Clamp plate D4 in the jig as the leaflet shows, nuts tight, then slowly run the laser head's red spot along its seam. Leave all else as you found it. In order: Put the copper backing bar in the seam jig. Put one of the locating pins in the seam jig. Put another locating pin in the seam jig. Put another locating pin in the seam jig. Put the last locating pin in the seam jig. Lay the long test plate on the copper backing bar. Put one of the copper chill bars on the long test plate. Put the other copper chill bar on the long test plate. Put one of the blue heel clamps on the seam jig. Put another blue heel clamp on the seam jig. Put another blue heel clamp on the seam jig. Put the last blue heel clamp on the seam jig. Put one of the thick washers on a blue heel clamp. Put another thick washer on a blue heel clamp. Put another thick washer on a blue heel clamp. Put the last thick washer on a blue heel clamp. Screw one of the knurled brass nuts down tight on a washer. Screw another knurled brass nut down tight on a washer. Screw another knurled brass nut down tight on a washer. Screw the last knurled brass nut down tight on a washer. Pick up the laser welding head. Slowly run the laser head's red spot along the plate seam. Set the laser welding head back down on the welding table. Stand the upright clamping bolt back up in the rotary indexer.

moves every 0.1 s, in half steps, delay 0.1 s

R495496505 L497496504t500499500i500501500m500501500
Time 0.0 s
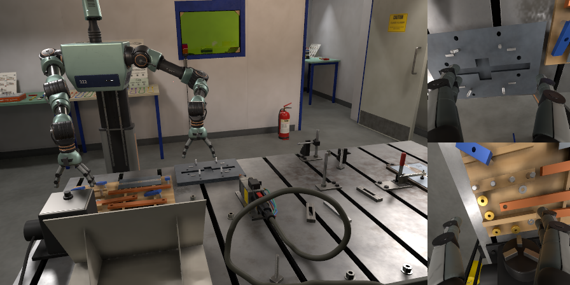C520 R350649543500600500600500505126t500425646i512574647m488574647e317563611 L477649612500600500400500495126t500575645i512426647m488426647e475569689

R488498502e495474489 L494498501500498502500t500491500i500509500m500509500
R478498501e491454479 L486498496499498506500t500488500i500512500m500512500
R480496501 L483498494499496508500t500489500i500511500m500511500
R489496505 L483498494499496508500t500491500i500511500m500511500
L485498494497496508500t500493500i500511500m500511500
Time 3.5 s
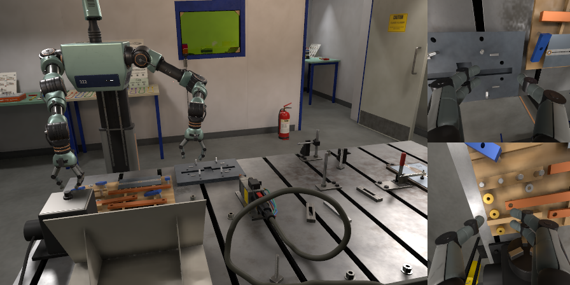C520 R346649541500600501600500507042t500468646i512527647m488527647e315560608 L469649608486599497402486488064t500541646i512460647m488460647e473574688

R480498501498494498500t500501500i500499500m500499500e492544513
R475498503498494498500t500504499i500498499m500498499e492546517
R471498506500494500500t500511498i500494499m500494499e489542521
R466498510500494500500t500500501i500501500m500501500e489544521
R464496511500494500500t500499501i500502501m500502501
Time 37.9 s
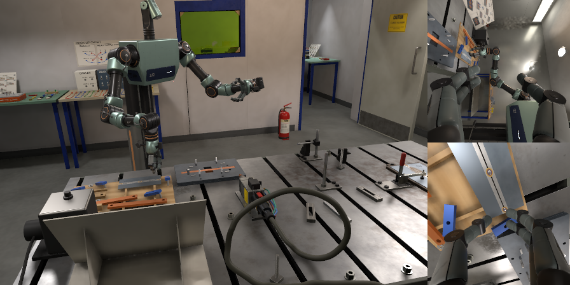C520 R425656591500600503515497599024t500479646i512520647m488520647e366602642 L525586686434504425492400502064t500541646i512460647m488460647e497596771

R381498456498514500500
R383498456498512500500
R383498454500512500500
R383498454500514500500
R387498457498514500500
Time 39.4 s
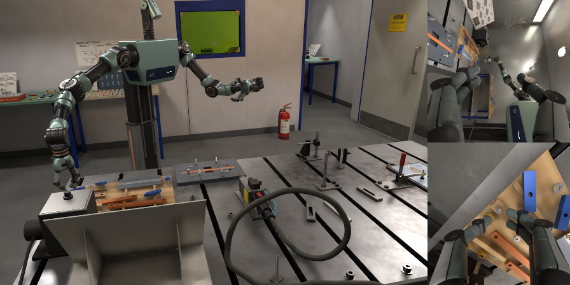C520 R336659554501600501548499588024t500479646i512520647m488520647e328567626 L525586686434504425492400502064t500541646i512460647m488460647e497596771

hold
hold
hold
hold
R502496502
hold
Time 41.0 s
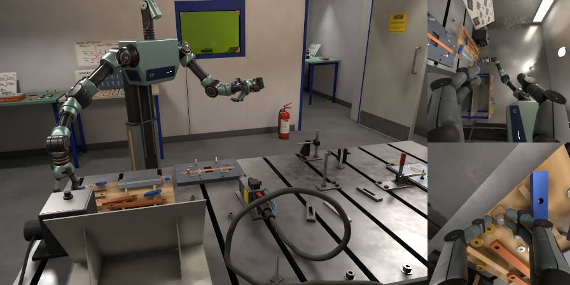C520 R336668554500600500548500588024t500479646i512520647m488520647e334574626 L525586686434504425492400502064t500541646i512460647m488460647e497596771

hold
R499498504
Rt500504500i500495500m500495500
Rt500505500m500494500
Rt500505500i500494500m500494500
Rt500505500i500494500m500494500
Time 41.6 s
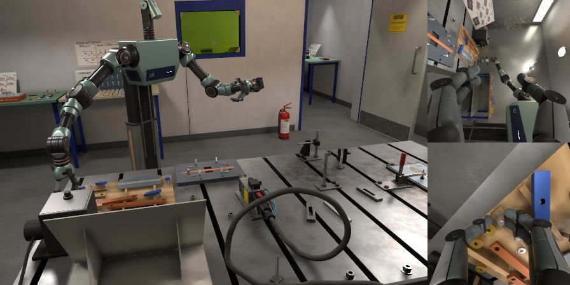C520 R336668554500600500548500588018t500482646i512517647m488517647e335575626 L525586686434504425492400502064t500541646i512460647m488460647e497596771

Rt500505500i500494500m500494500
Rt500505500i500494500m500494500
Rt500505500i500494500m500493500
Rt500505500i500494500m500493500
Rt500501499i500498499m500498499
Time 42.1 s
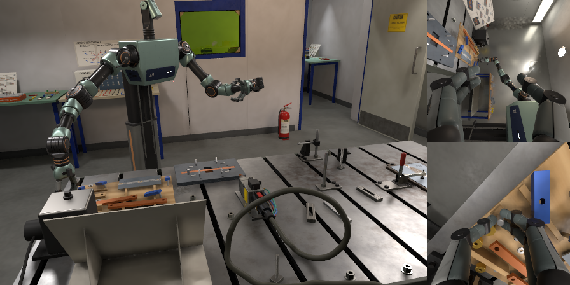C520 R336668554500600500548500588004t500489646i512510647m488509647e335575626 L525586686434504425492400502064t500541646i512460647m488460647e497596771

Rt500504498i500497498m500496498
Rm500497497
Rt500506498i500496498m500495498
hold
hold
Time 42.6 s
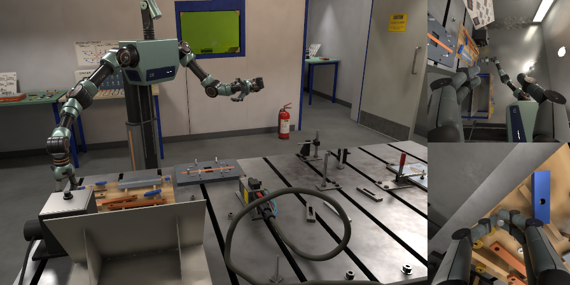C520 R336668554500600500548500588001t500490645i512507646m488508647e335575626 L525586686434504425492400502064t500541646i512460647m488460647e497596771

R498466502
R502436502
R523422511500496500500
R553432525502492500500
R588454536502490500500
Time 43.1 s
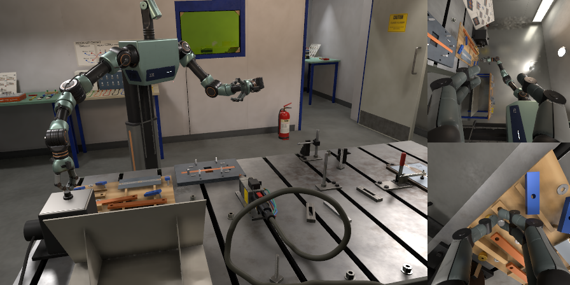C520 R337658554500600500547500588000t500491645i512507646m488508647e327565626 L525586686434504425492400502064t500541646i512460647m488460647e497596771

R611482545502492498500
R621496546502492498500
R619498546502492498500
R617496546500492498500
R617496548500492498500
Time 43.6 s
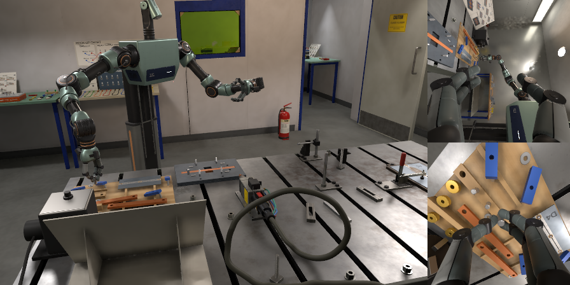C520 R363653564500600501541499591000t500491645i512507646m488508647e326563626 L525586686434504425492400502064t500541646i512460647m488460647e497596771

R616496550500492498500
R618498554502490498500
R613498557502490500500
R611498559500492500500
R611498563500492498500
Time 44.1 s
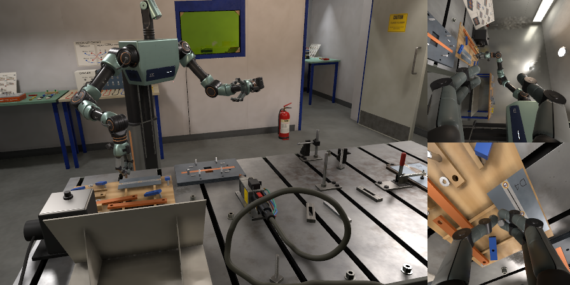C520 R397653579500600502532498595000t500491645i512507646m488508647e339585632 L525586686434504425492400502064t500541646i512460647m488460647e497596771

R606498567500492498500
R608498571500492500500
R607498573500492500500
R605498576502492500500
R603498578502490500500
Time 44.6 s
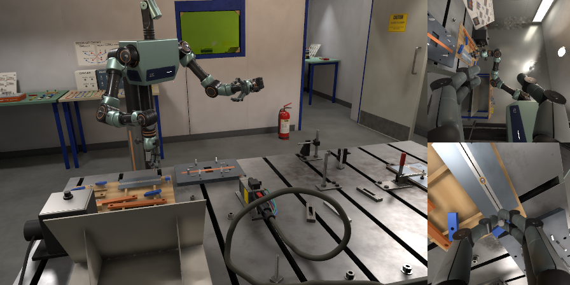C520 R426653596501600502525497597000t500491645i512507646m488508647e363603645 L525586686434504425492400502064t500541646i512460647m488460647e497596771

R599498576500492500500
R597500573500492498500
R592512569500492498500
R577528561500492500500
R549544539
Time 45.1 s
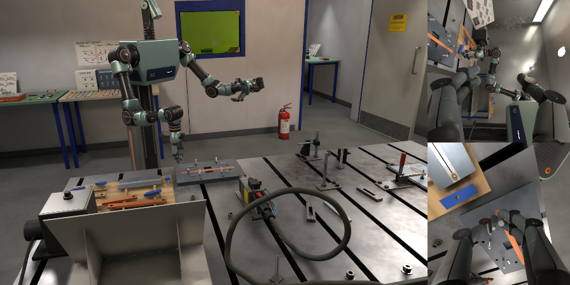C520 R452654616501600504518496598000t500491645i512507646m488508647e390610663 L525586687434504425492400502064t500541646i512460647m488460647e497596771

R524552519
R505536507
R496510499500500498500
R496500499
hold
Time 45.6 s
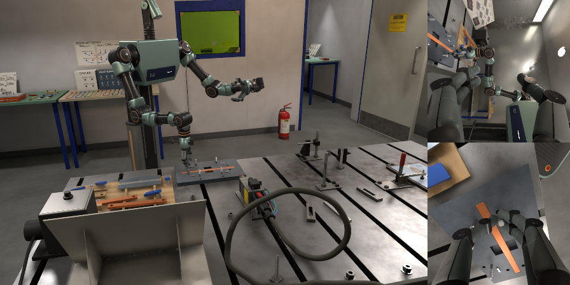C520 R460663622501600504516496599000t500491645i512507646m488508647e396609668 L525586686434504425492400502064t500541646i512460647m488460647e497596771

hold
R500500498
R501504496498500502500
R498506498
R498506500
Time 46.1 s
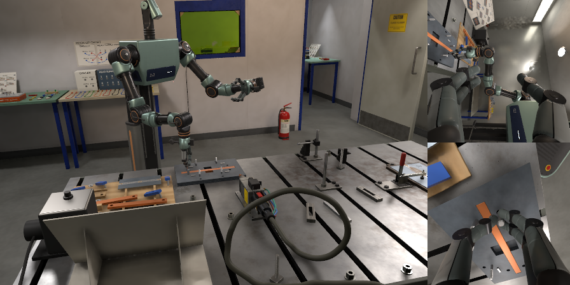C520 R460664621500600503516497599000t500491645i512507646m488508647e396609668 L525586687434504425492400502064t500541646i512460647m488460647e497596771

R498506502
R498508502
R498512502
R498516502
hold
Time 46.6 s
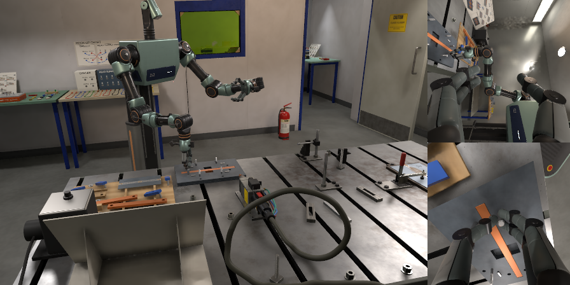C520 R460667621500600503516497599000t500491645i512507646m488508647e396609668 L525586687434504425492400502064t500541646i512460647m488460647e497596771

hold
R498498500
hold
Rt500504498i500497499m500496498
Rt500500499i500501500m500500499
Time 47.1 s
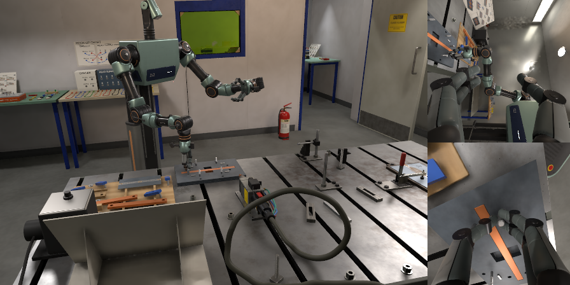C520 R460668621500600503516497599000t500491645i512507646m488507647e396609668 L525586687434504425492400502064t500541646i512460647m488460647e497596771

Rt500493500i500507500m500507499
Rt500489500i500512500m500512499
R498492502t500489500i500512500m500512500
R498470500t500493500
R494446497500502500500
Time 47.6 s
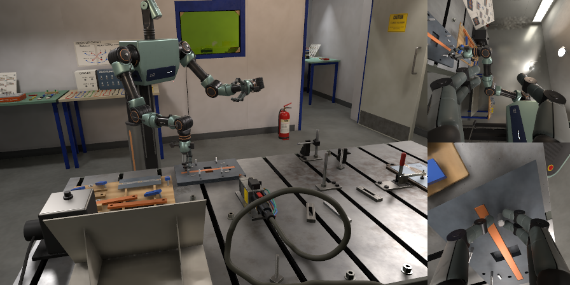C520 R460668621500600503516497599018t500481645i512516646m488517646e396609668 L525586687434504425492400502064t500541646i512460647m488460647e497596771

R472438482500508500500m500501500
R444446466500512502500
R416468451500514502500
R399488440500516500500
R393500437500516500500
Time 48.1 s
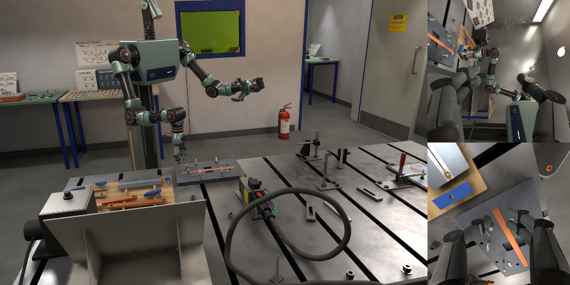C520 R449655614500600502523498597025t500479645i512521646m488520646e388610662 L525586687434504425492400502064t500541646i512460647m488460647e497596771

R393500437500514500500
R393498437500514500500
R395498440500514500500
R395498440500514500500
R393498439498514500500
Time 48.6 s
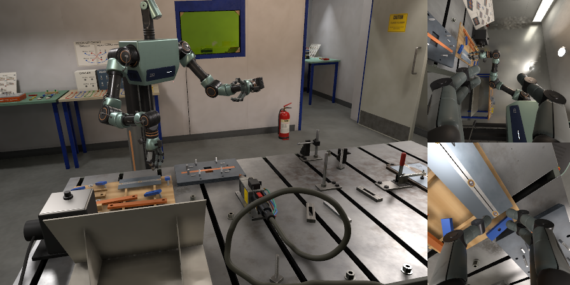C520 R424656599500600502535498594025t500478645i512521646m488520646e359603645 L525586686434504425492400502064t500541646i512460647m488460647e497596771

R393498439498514500500
R393498437500514500500
R393498437500514500500
R395498438498514500500
R397498440498514500500
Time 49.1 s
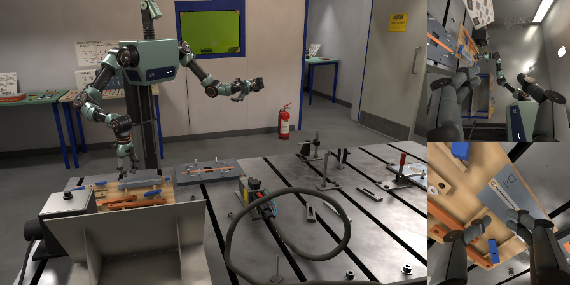C520 R393656580500600501548499588025t500478645i512521646m488520646e336584633 L525586686434504425492400502064t500541646i512460647m488460647e497596771

R393496439498516502500
R393496439500516500500
R401500442500514500500
R416512452498510500500
R436520465498508502500
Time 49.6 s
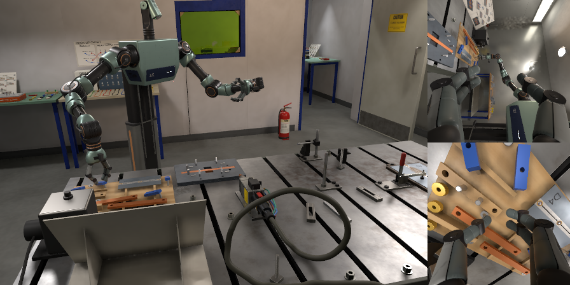C520 R369656564500600501559499581025t500478645i512521646m488520646e329570627 L525586686434504425492400502064t500541646i512460647m488460647e497596771

R466516483
R490504497
R499498504
hold
hold
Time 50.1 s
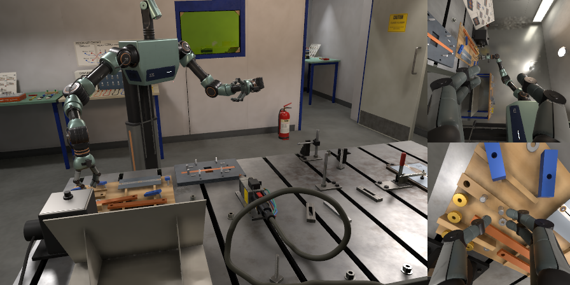C520 R358659558500600501562500578025t500478645i512521646m488520646e331572627 L525586686434504425492400502064t500541646i512460647m488460647e497596771

hold
R499516506
R499534508498500498500
R499540508
R499534504
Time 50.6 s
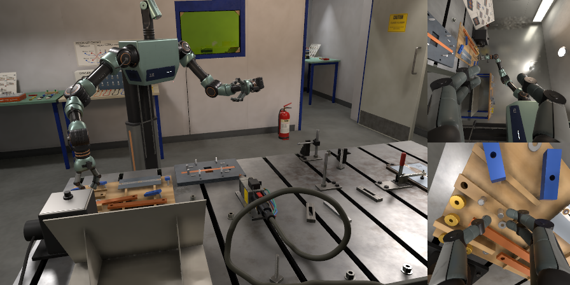C520 R358663558500600500562500578025t500478645i512521646m488520646e332575628 L525586686434504425492400502064t500541646i512460647m488460647e497596771

R499518504
hold
R498498502
hold
hold
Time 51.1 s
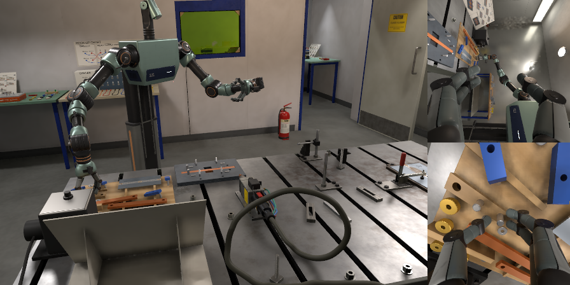C520 R358668559501600500562500578025t500478645i512521646m488520646e335578629 L525586686434504425492400502064t500541646i512460647m488460647e497596771

Rt500503500i500497500m500496500
Rt500504500i500496500m500495500
Rt500504500
Rt500504500i500496500m500495500
Rt500504500i500496500m500495500
Rt500504500i500496500m500495500
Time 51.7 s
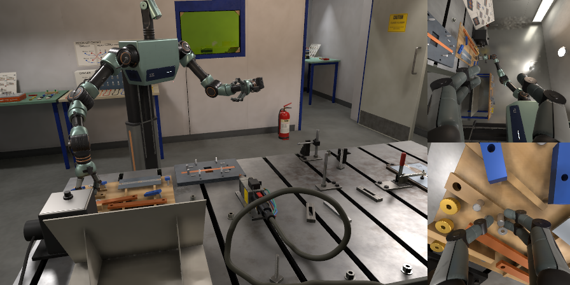C520 R357668558501600500562500578015t500483645i512516646m488515647e335578629 L525586686434504425492400502064t500541646i512460647m488460647e497596771

Rt500504500i500496500m500495500
Rt500504500i500496500m500495500
Rt500504500i500496500m500495500
Rt500504500i500496500m500495500
Rt500504500i500496500m500495500
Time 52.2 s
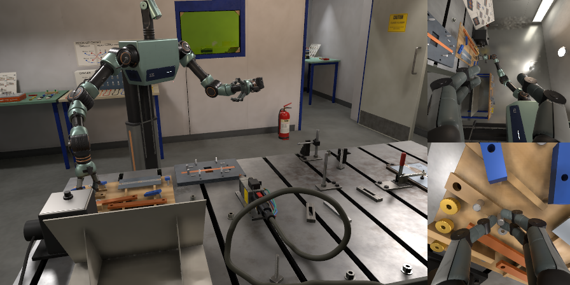C520 R357668558500600500562500578003t500489645i512511647m488508647e335578629 L525586686434504425492400502064t500541646i512460647m488460647e497596771

Rt500501500i500499500m500499500
Rt500503498i500497498m500497498
Rt500504498
Rt500506498i500496498m500496498
Ri500496499
Rt500504499m500499500
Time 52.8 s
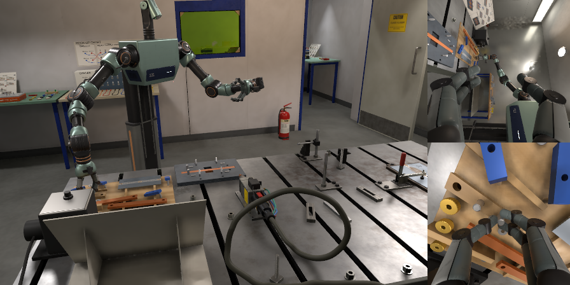C520 R357668558500600500562500578000t500490645i512510646m488505646e335578629 L525586686434504425492400502064t500541646i512460647m488460647e497596771

Rt500503499
hold
R499492504
R500468502
R498440502
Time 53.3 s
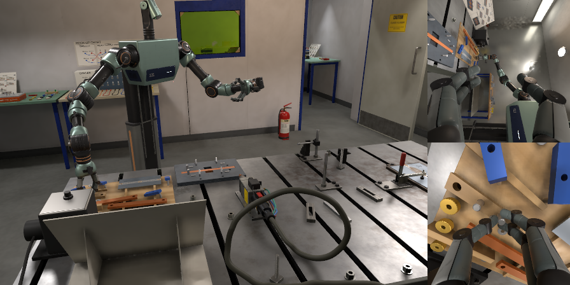C520 R358668559501600500562500578000t500491645i512510647m488505646e335578629 L525586686434504425492400502064t500541646i512460647m488460647e497596771

R497426504
R499432504
R501458504
R501482504i500495498
hold
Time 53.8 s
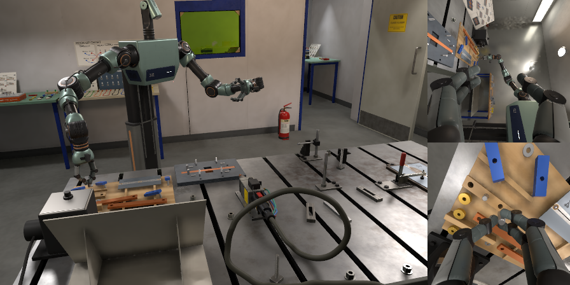C520 R357653558500600499562500578000t500491645i512510647m488505646e326564626 L525586686434504425492400502064t500541646i512460647m488460647e497596771

hold
B501501500
B506507501
B515519503
B525531504
